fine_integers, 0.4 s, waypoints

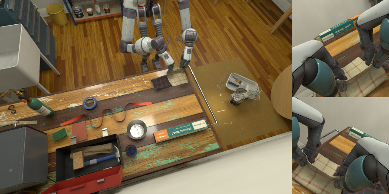R 693 -54 91, 13 22 -97, 97 16 17, 0, tips 21 48 154, 31 63 155, 5 60 154. L 692 51 90, 13 -22 -97, -97 17 -17, 0, tips 21 -47 154, 31 -63 155, 6 -60 154. Base. Camera 1421 -489 1192, -43 13 -90, 28 96 0
69265,-5402,9055,-19682,-23685,-3973,0,2088,4813,15448,3073,6333,15514,473,6039,15431,69224,5057,8963,19564,-23724,3997,0,2126,-4669,15379,3077,-6295,15507,582,-6037,15380,0,0,0

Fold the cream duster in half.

70391,-5330,8642,-19427,-23135,-2940,0,2551,8251,14001,2865,4126,14531,657,5073,14908,70290,5210,8567,19287,-23129,3042,0,2522,-7828,14098,2824,-4114,14522,660,-5236,14960,50,5,1
